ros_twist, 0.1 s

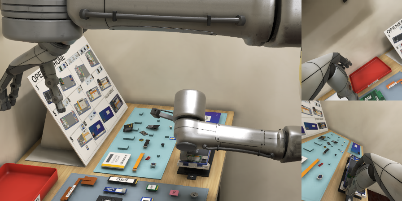R 393 -326 51, 13 -6 -99, -15 -99 3, 4, tips 17 36 122, 19 65 124, 7 47 79, -11 43 71. L 673 -25 310, 0 0 -100, -100 0 0, 104, tips 9 10 133, 25 -112 135, 6 -113 135, -11 -113 131. Base. Camera 195 876 736, 22 -89 -39, -97 -23 -2

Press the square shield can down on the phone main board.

right_twist: {linear: {x: 0.010, y: -0.040, z: -0.008}, angular: {x: -0.28, y: 0.33, z: 0.52}}
right_gripper: {position: 0.008}
right_thumb: {thumb_x: -0.010, thumb_y: -0.027, thumb_z: 0.000}
right_index: {index_x: -0.002, index_y: 0.020, index_z: -0.003}
right_middle: {middle_x: 0.000, middle_y: 0.000, middle_z: 0.000}
right_ring: {ring_x: 0.000, ring_y: 0.000, ring_z: 0.000}
left_twist: {linear: {x: 0.000, y: 0.000, z: 0.000}, angular: {x: 0.00, y: 0.00, z: 0.00}}
left_gripper: {position: 0.104}
left_thumb: {thumb_x: 0.000, thumb_y: 0.000, thumb_z: 0.000}
left_index: {index_x: 0.000, index_y: 0.000, index_z: 0.000}
left_middle: {middle_x: 0.000, middle_y: 0.000, middle_z: 0.000}
left_ring: {ring_x: 0.000, ring_y: 0.000, ring_z: 0.000}
cmd_vel: {linear: {x: 0.000, y: 0.000}, angular: {z: 0.00}}
